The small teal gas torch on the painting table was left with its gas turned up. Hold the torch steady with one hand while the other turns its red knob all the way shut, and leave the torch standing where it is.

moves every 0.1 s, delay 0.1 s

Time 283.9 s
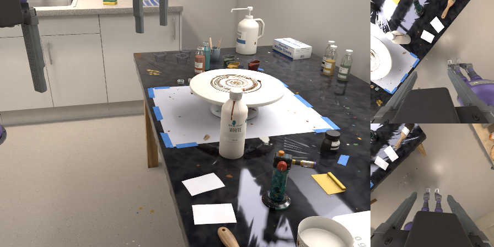C528 R441546361500600500446500416080e339497372 L481542456500600500446500416080e379495450

hold
R507504501500496498500 L506505497499500498500
R511509507500492495500 L509512496498499496500
R520517515499484490500 L516522494497498493500
R530524519498477486500 L525531490495498490500
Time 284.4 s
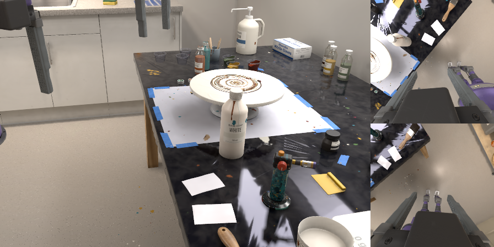C528 R444549362506600500454503411080e339497373 L484546455504600498447501415080e379495450

R535527521497475484500 L529536488494498489500
R536528522496475483500 L530537488494497488500
R535528522495475483500 L529536488494497488500
R535528522494475483500 L528535488494497488500
R536528523492476483500 L529535489494498488500
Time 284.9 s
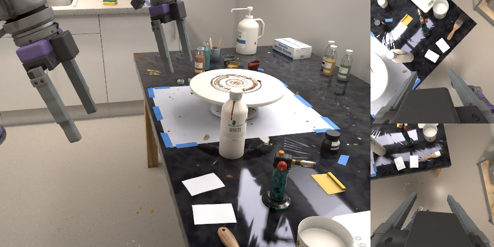C528 R463564374535594502501502400080e337497374 L499566449525596488452502412080e380495450

R537528523491477482500 L529535489494498488500
R537527523490477482500 L529535488494497488500
R537527522489478482472 L528535488495497488500
R537528523488479481500 L528535488495497488500
R537528523487480481500 L529534488494498488500
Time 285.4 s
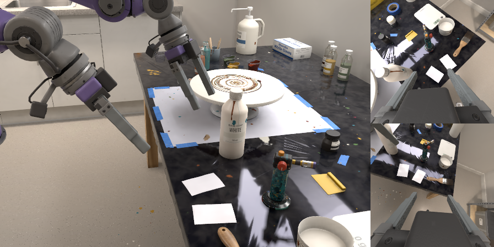C528 R483579387562578507539477411073e344499376 L515585442546586481457503410080e387498450

R537527524486482481500 L529534489494498488500
R538527524485483480500 L530534490494497488500
R538527524484484480500 L529534489494497489500
R538527524483485480500 L529533488494497489500
R538527523482486479500 L530533488495498488500
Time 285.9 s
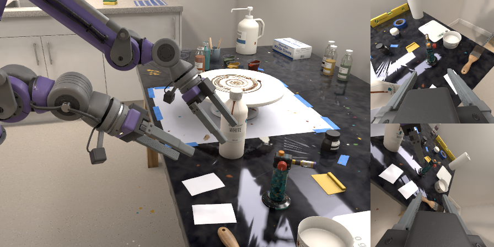C528 R503594400584554512549438439052e362510380 L531604436565572474462502408080e403505450

R539527523482488479500 L530532489495498488500
R540526523481490479500 L528528490495498490500
R540525523480492479500 L524523491496498491500
R537521519482494481500 L517515493497498494500
R532516516485496483500 L511508496498499496500
